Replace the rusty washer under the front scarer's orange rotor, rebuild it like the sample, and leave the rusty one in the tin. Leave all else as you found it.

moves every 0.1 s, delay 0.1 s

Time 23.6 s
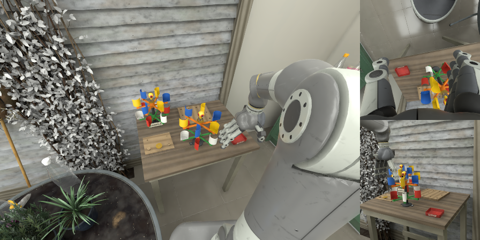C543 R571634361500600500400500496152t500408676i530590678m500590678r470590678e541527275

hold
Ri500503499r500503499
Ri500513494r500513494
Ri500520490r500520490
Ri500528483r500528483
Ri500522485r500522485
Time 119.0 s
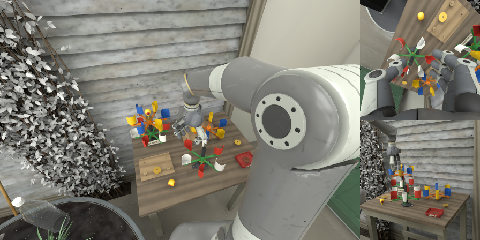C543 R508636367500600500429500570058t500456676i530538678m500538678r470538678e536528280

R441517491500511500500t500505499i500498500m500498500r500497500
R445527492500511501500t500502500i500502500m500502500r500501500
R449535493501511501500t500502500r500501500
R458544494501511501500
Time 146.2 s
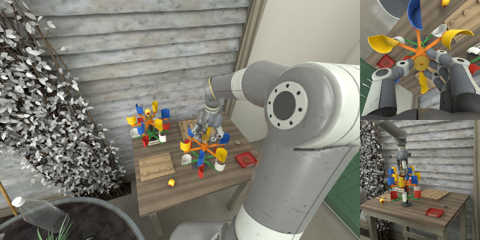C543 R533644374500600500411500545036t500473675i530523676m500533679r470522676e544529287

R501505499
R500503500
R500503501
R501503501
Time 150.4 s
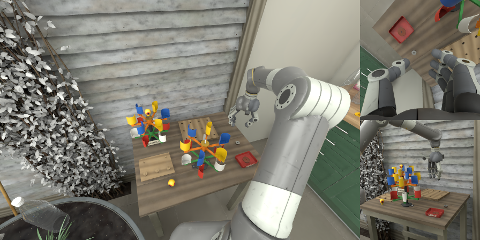C543 R589651408499600499408500539051t500462676i530536678m500536678r470536678e569550315

R525552516501499499500
R518553512
R511553508502499499500
R506547505
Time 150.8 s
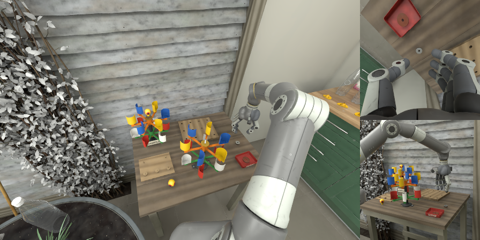C543 R600675414499600499408500538051t500462676i530536678m500536678r470536678e577564326

R502539502
R499528501
R499518500
R499508500
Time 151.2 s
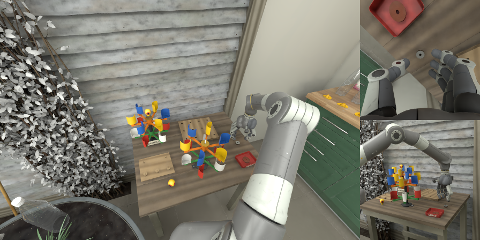C543 R601690415500600500407500538051t500462676i530536678m500536678r470536678e581573330

R499502500
hold
hold
R501506500
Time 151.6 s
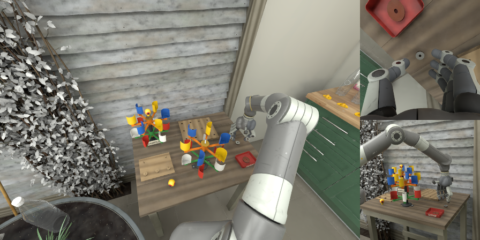C543 R601692415500600500407500538051t500462676i530536678m500536678r470536678e581574331

R501513500
R500522500
R500526500
R500522500
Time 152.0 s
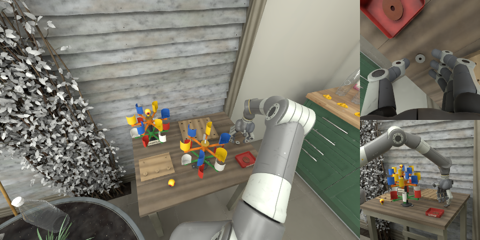C543 R601699415500600500407500538051t500462676i530536678m500536678r470536678e581577333

R500515500
R500507500
hold
hold
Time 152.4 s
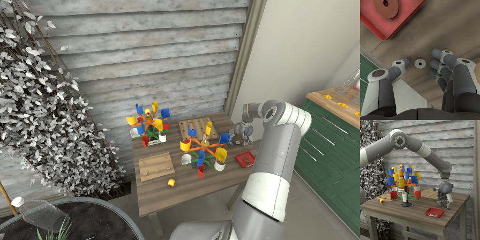C543 R601704415500600500407500538051t500462676i530536678m500536678r470536678e582581334

R500500499
Rt500505500i500496500m500495500r500495500
Rt500513500i500488500m500487500r500488500
Ri500488500r500488500
Rt500508500i500493500m500493500r500493500
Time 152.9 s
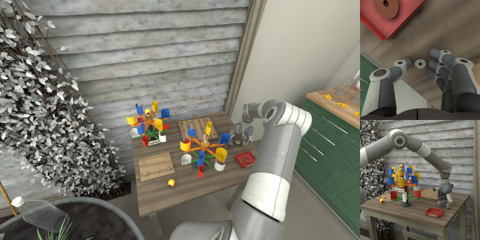C543 R601704415500600500407500538037t500468676i530529678m500529679r470529678e582580334

Rt500506498i500497499m500497499r500496499
Rt500512496i500494498m500493498r500493498
Rt500518493i500491497m500489497r500490497
Rt500517494i500491498m500489497r500491498
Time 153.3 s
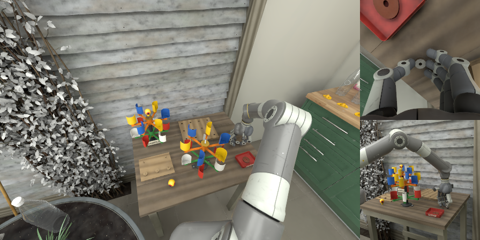C543 R601705415500600500407500538024t500477674i530522677m500524678r470521677e582580334

R500498500m500486496r500494498
R500492500t500511496m500484495
R500484500t500508498m500486496r500499500
R500473500t500505499i500501501m500487496r500501501
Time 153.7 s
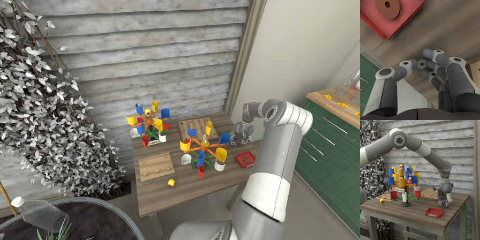C543 R601702415500600500407500538022t500482673i530515675m500527679r470514675e582580334

R500462500500499500500t500503500i500502502m500488497r500502502
R498452499499495500500t500502500i500503501m500489497r500503501e498478486
R495446497499492500500t500501500i500503501m500491498r500503501e497475484
R490443494500488500500t500500499i500503501m500492498r500503501e492471482
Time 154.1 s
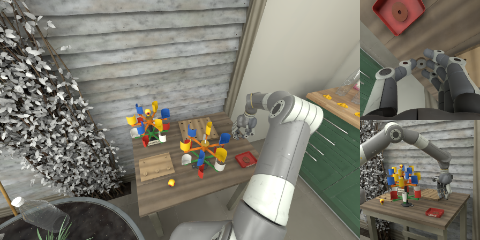C543 R601684414500600500406500533023t500479675i530517677m500526679r470516677e581571329

R484443491500485501500t500499500i500503501m500493498r500503501
R478445487499483501500i500503501m500494498
R473450483499481500500
R466455480499479500500t500503499i500501500m500494498
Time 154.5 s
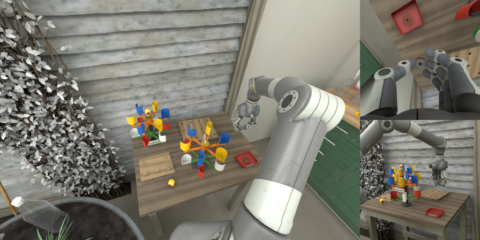C543 R593659410500600501400500510024t500476676i530520678m500524678r470519677e576557320

R461459477499477500500t500505499i500499500
R457465475499476500500
R454471473499475500500r500499500
R452476471499474501500
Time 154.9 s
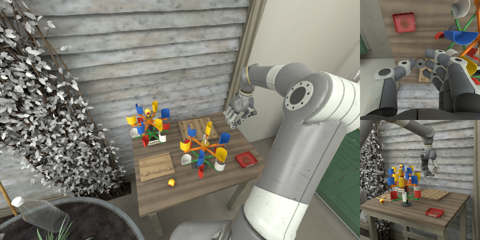C543 R575642399500600501403501475024t500477676i530520678m500524678r470519677e568544307

R450481470499473501500t500504499
R449486470499472500500t500503499i500501500r500501500
R449491470499472500500t500502499m500495499
R451497471499472501500
